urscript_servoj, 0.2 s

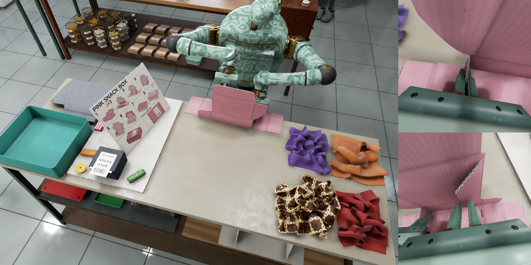R joints 132 28 -92 118 -147 106 56, 596 -71 938, 69 2 -73, 2 -100 0, 16. L joints 124 31 -103 119 -153 93 61, 610 94 835, 65 -3 -76, -9 -100 -3, 3. Torso joints 112. Base. Camera 1585 68 1927, -60 -16 -78, -25 97 0
servoj([2.3043, 0.4901, -1.6021, 2.0563, -2.5704, 1.8499, 0.9747]) # right
rq_move(219) # right
servoj([2.1679, 0.5494, -1.7915, 2.0817, -2.6621, 1.6218, 1.0667]) # left
rq_move(249) # left
set_torso([0.112])
set_base([0.000, 0.000, 0.0000])

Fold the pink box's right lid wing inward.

servoj([2.2533, 0.7065, -1.5479, 2.2566, -2.5475, 1.6957, 0.8740]) # right
servoj([2.1632, 0.5303, -1.8364, 2.0947, -2.7411, 1.6380, 1.0982]) # left
rq_move(255) # left
set_base([0.000, 0.000, 0.0002])
